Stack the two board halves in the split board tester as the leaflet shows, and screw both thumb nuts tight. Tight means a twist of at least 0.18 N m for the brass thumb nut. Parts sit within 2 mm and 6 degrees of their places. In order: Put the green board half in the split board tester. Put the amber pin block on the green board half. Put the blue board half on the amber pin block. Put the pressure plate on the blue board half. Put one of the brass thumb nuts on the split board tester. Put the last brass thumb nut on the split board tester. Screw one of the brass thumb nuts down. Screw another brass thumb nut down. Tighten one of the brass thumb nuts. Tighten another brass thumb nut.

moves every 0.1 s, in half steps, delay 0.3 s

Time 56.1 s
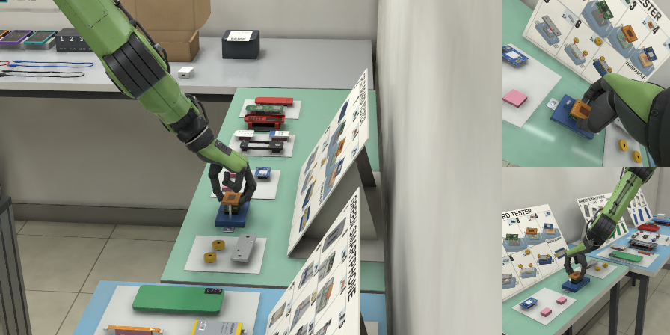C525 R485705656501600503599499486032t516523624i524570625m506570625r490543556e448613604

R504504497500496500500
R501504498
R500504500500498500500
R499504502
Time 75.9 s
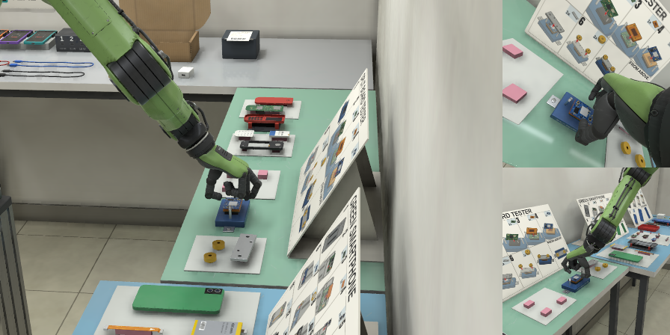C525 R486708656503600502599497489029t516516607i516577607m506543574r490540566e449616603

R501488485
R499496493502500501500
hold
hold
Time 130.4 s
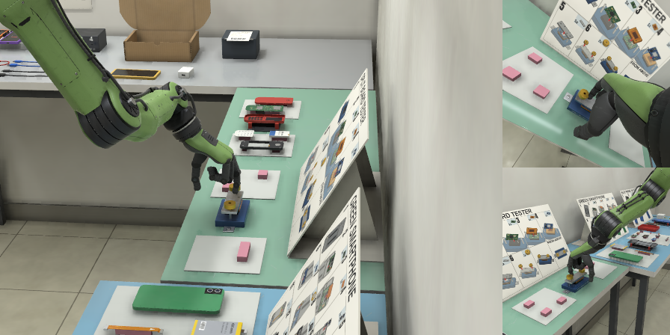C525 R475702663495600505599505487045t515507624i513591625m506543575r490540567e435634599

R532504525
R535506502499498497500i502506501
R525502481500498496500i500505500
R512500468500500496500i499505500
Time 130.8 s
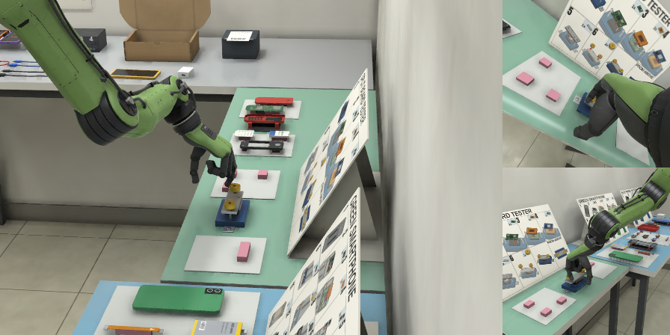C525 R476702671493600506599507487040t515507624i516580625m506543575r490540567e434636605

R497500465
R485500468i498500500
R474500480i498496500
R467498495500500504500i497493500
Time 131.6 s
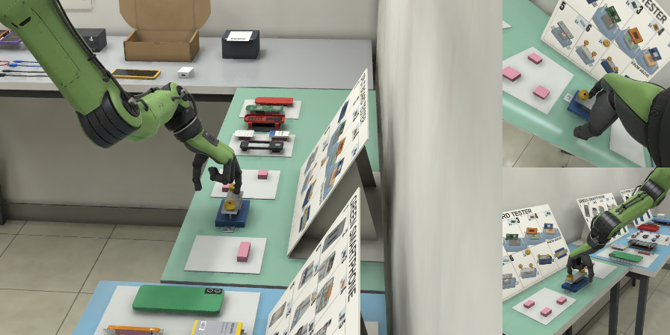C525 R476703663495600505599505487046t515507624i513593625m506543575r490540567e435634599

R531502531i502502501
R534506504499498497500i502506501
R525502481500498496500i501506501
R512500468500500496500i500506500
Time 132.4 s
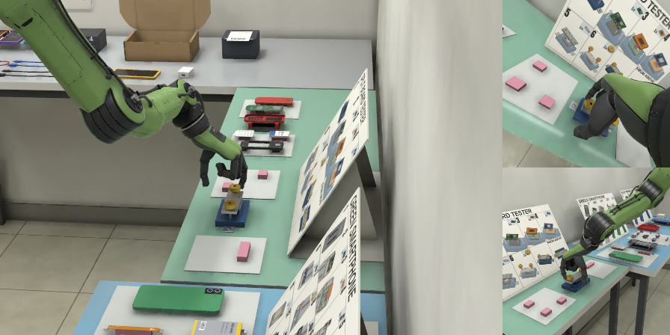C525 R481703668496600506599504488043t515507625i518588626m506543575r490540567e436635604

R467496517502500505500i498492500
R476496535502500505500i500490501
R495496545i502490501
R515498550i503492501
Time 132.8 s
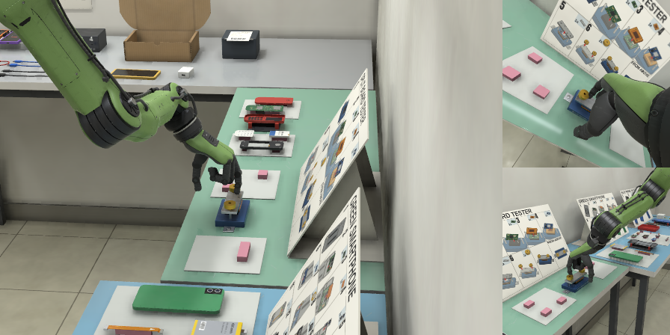C525 R476703663495600505599506487046t515507624i514593625m506543575r490540567e435634599

R531502536i503500500
R534506508499498497500i502505500
R523502494i501506500
Ri500506500
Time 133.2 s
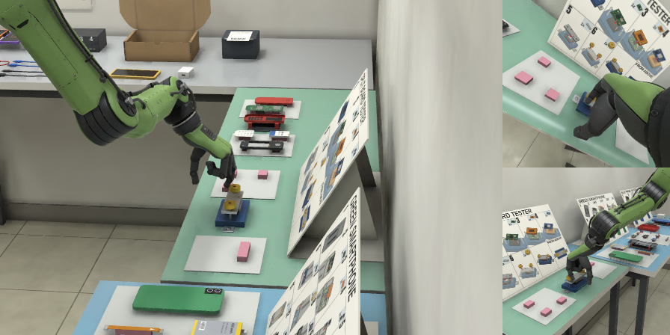C525 R476702671493600506599507487038t515507624i514578625m506543575r490540567e434636605

Ri500505500
Ri499504500
R501500498500500500500
R504502487501500498500i498502500
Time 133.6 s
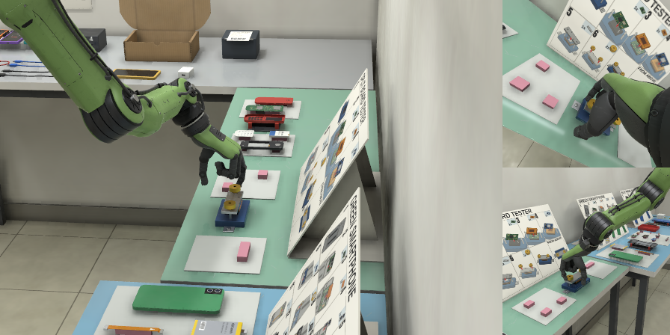C525 R480703670495600505599506488042t515507625i517584625m506543575r490540567e435635607

R506502474500500496500
R496502467
R484500470i498498500
R471498481499500502500i499496500
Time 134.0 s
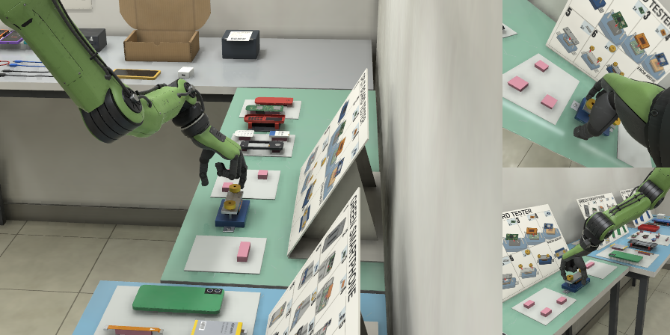C525 R480703669496600506599505488044t515507624i516588626m506543575r490540567e435635605

R466498496500500504500i500494500
R470498519502500505500i501495500
R478498534502500505500i501493501
R499498542i503494501
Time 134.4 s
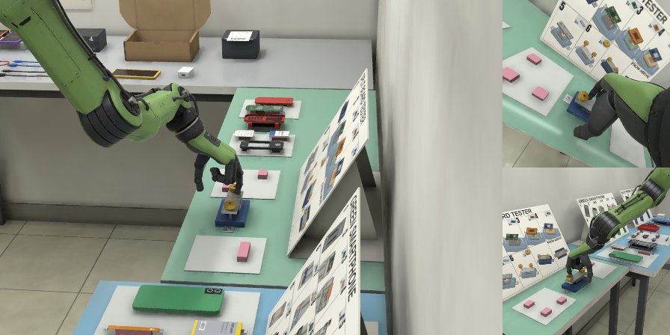C525 R477703663496600505599505488045t515507624i513591625m506543575r490540567e435634599

R519500543i503497501
R532504525i503503500
R537506503499498497500i502506500
R530504481500500496500i501509500
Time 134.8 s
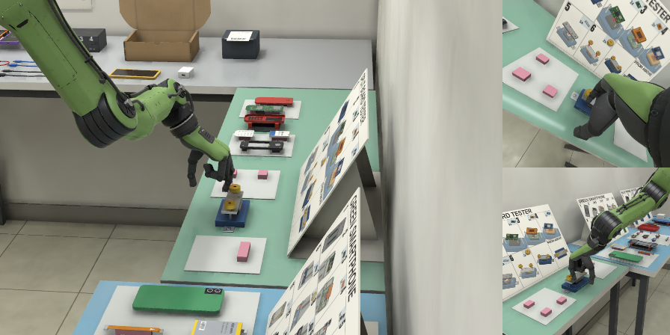C525 R474702668493600506599508487039t515507624i514579625m506543575r490540567e433636603

R516502468500500496500i499510500
R500502464i499509500
R486502466498502499500
R473500478499502502500i498498500
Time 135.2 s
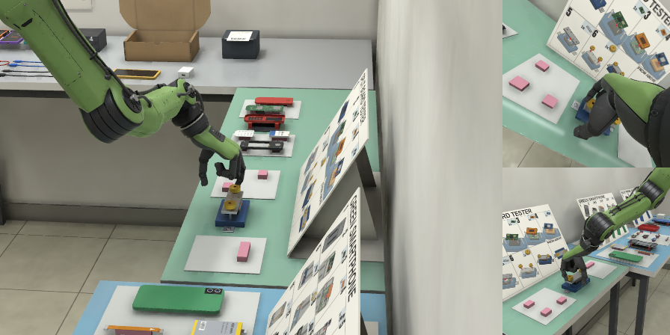C525 R480703669496600506599505488041t515507625i518583626m506543575r490540567e435635605

R466498496500500504500i498496500
R470498519i498494500
R480498535502500505500i500493500
R498498544i502492500
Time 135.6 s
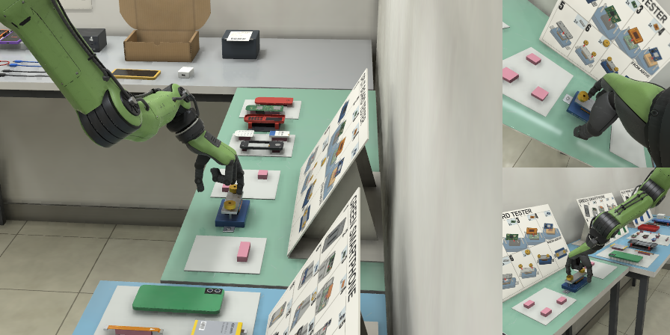C525 R477703663496600505599505487046t515507624i515593625m506543575r490540567e435634599

R517498547i503493500
R532500538501494498500i503500500
R536506509499496497500i502506501
R530504481500498496500i501509501
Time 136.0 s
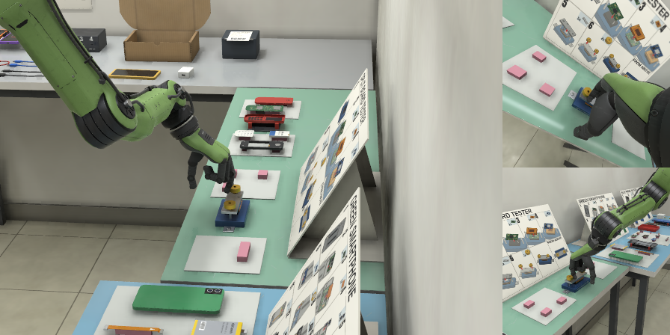C525 R474703667493600506599508486039t515507624i513579625m506543575r490540567e433636602

R515502465500500496500i500509501
R499502462i499508500
R487502464498502499500
R475500479
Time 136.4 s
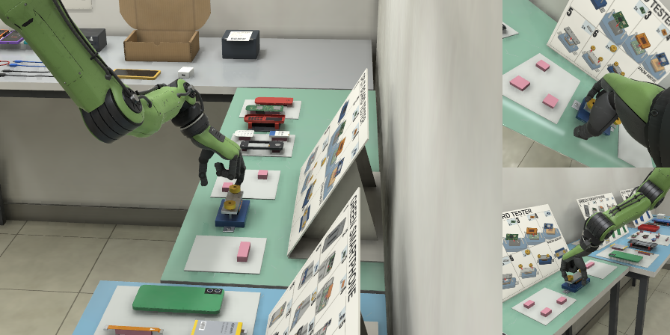C525 R480703670495600506599505488041t515507625i518583626m506543575r490540567e435635605

R466498496500500504500i498494500
R470498519502500505500
R478498534502500505500i499492501
R498498544i502491501
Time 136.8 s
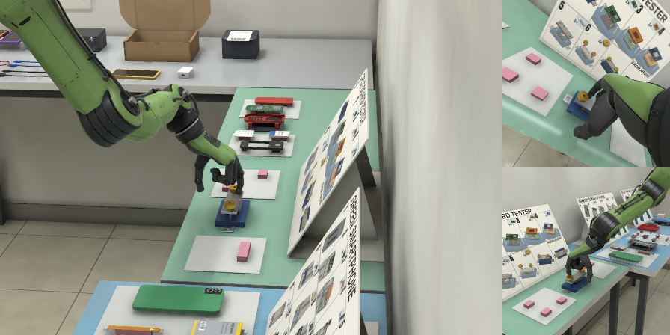C525 R477703663496600505599505487046t515507624i516593625m506543575r490540567e435634599

R517498547
R530500542503494499500i503498500
R538506513499496497500i502506500
R538504496500498496500i501509501
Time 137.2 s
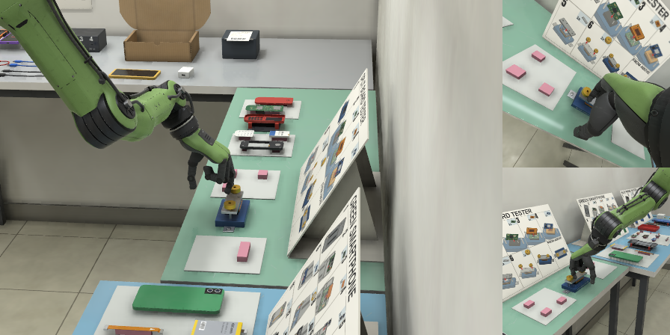C525 R474703667493600506599508485039t515507624i513579625m506543575r490540567e433636602

R530500490i501507500
R516490495499500497500i500506500
R504482500499500497500i499502500
R500478504499500497500i499500500
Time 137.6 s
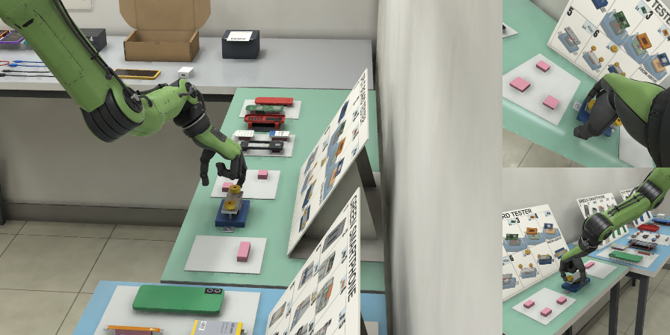C525 R480704671495600505599506488041t515507625i516582625m506543575r490540567e435635607

R499480502499500497500
R500488500
hold
hold
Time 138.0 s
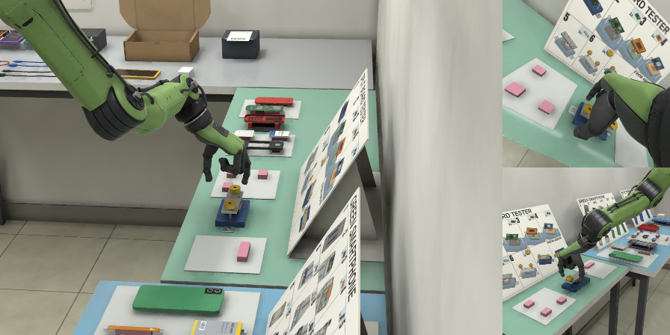C525 R482700670497600505599503487043t515507624i515587626m506543575r490540567e437634606

hold
hold
hold
R498498486501500498500
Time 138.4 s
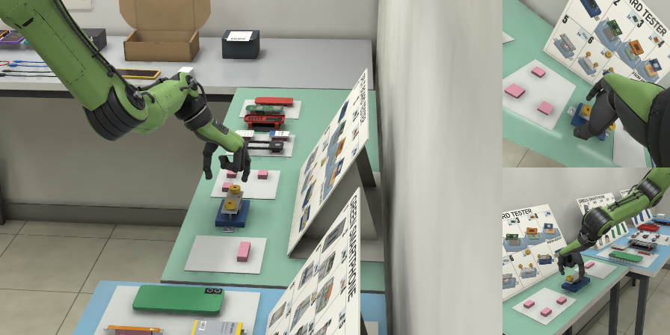C525 R482699670498600505599503487043t515507624i515587626m506543575r490540567e437634606

R497498470500500496500
R495500453500500496500
R494500441499500493500
R493500434
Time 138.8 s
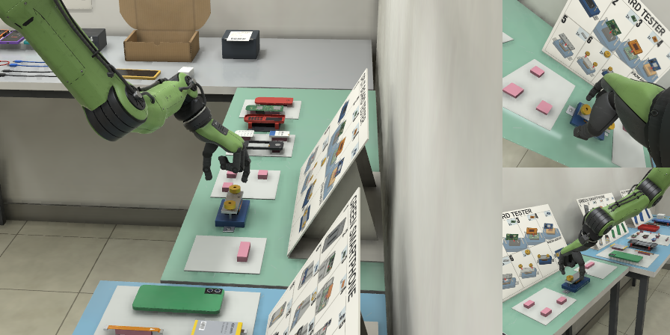C525 R482699668498600505599502487043t515507624i515587626m506543575r490540567e437634605

R494500436498500495500
R494502445500500496500
R495504457
R497512474
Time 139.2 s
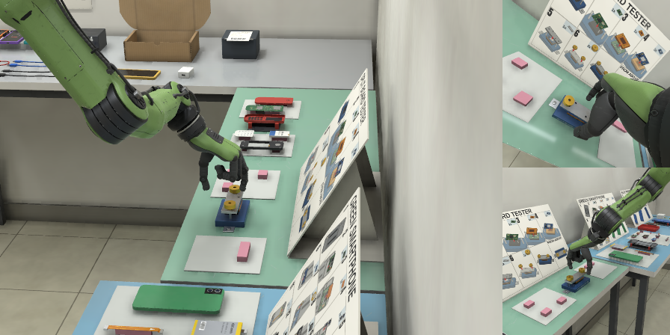C525 R481699655503600504599498487043t515507624i515587626m506543575r490540567e439630593

R499520488499500502500
R500524496498500504500
R497520501501500503500
R495512502501500503500
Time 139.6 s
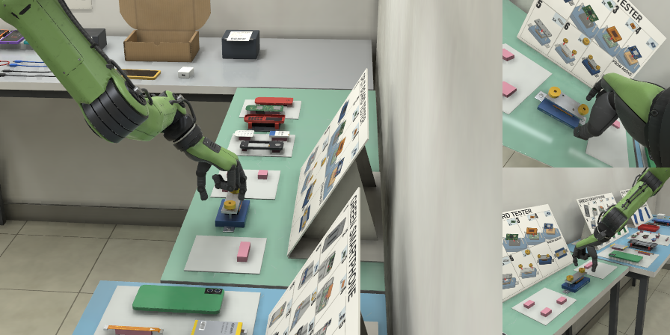C525 R481700648504600505599496488043t515507624i515587626m506543575r490540567e441626584

R492504498
R483500489
R473500482501500503500
R467498486501500503500
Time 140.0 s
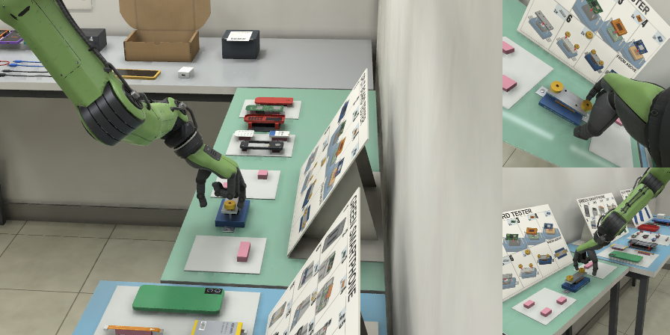C525 R480704647502600505599499488043t515507624i515587626m506543575r490540567e439628585

R463498497500500504500i500496500
R468498515500500504500i500493500
R477496533502500505500i501492501
R498498544501498503500i502492501
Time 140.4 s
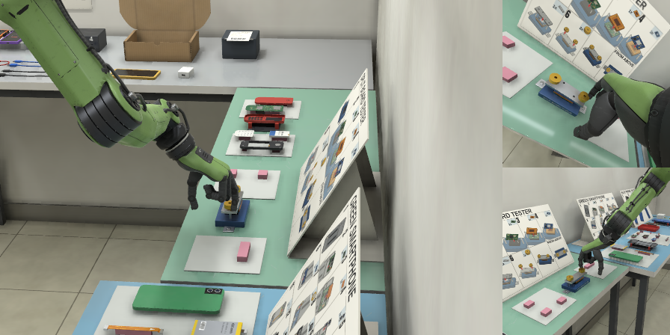C525 R475704644500600505599501487045t515507624i514592625m506543575r490540567e438627582

R518500545i503496501
R533502523499498497500i503502500
R536504500500498496500i502505500
R527502482500500496500i501507500
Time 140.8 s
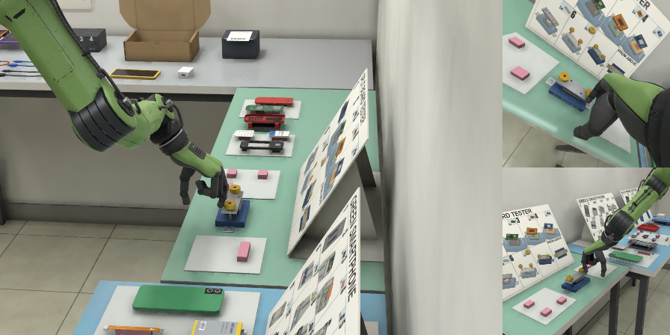C525 R471703649498600505599503487039t515507624i514579625m506543575r490540567e436630584

R516500468500500496500i500509500
R513500464i499507500
R513500466497502496500i497504499
R507492481499502497500i497500500
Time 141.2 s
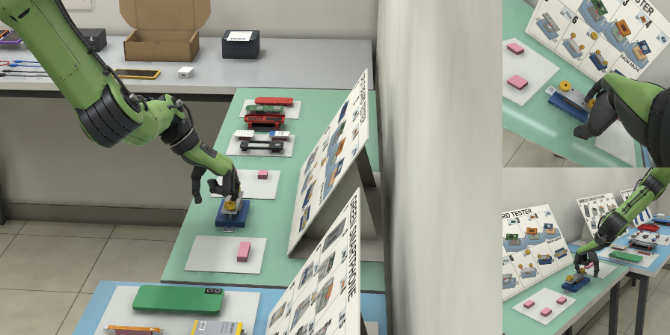C525 R478704650500600505599500488041t515507625i518583626m506543575r490540567e437629587

R504482497500500496500i498498500
R501478503
R499480502499500497500
R498488499
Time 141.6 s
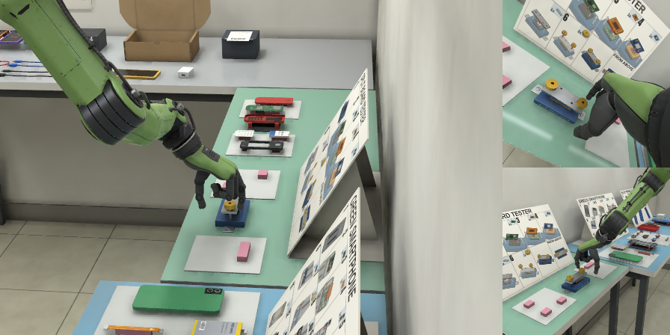C525 R480703644503600505599498488044t515507624i515589625m506543575r490540567e439626583

hold
hold
hold
Ri500501500
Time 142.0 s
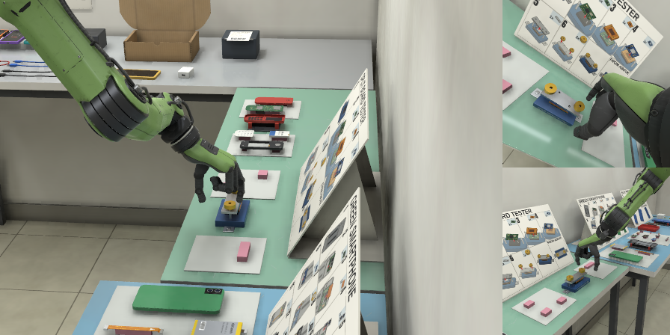C525 R480700645505600504599496488043t515507624i515587625m506543575r490540567e441624582

Rt500495501i502506501m499501511
Rt500489500i505513500m498512532
Rt500484499i506515499m499541547
Rt501486498i506511498m501554538
Ri505507498m502549517
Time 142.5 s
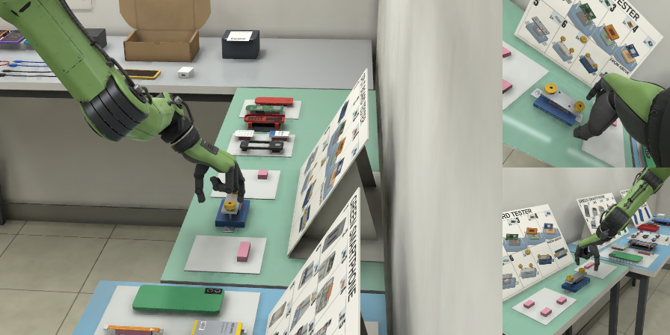C525 R480700645505600504599496488048t515504625i516591626m506543581r490540567e441624582

Ri503503499m502528502
Ri501502500
hold
Rt499506501i500494501m500497500
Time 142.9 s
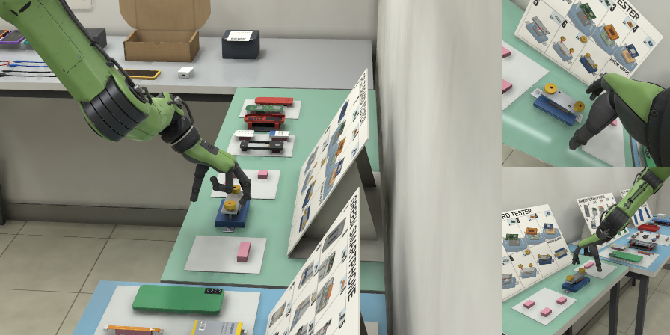C525 R480700645505600504599496488096t515489623i523605624m506599626r490540567e441624582

R502498501500494500500m500495500
R505496503500486500500t500508501i500492501m500492500
R507498504500478500500t500513500i500487500m500488500
R510500503500472500500t500512500i500487500m500488500
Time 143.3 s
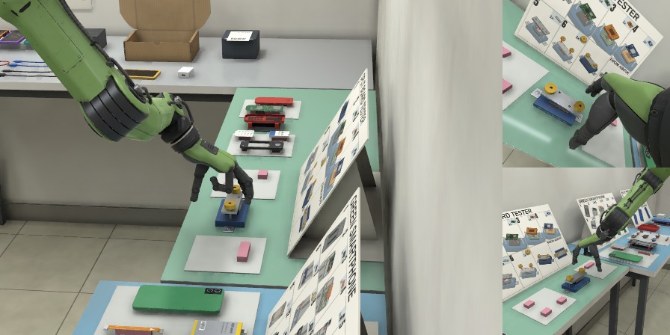C525 R480700645505600504599496488096t515492624i524602625m506604625r490540567e441624582

R512500504501468498500t500511500i500489500m500488500
R512500504501468498500t500512500i500488500m500488500
R511500505501468498500t500513500i500488500m500488500
R509502504501468498500t500501500i500498500m500496500
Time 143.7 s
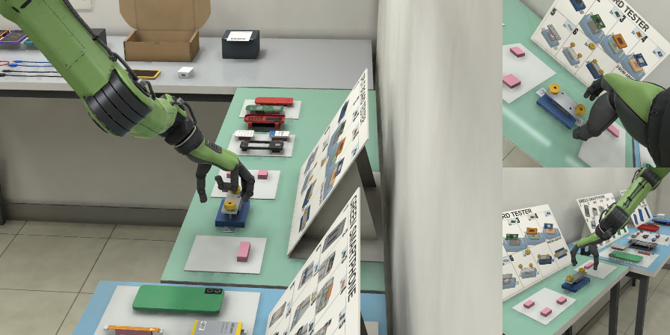C525 R482699646505600505600495506069t515505624i524588625m506591625r490540567e443621580

R507506504500476500500t501510499i500496500m500495499r500500498
R506512501500484500500t500500499m500497500r500500499
R504516502t500503500m500495500
R502518501499498502500t500511498i499493499m500493499
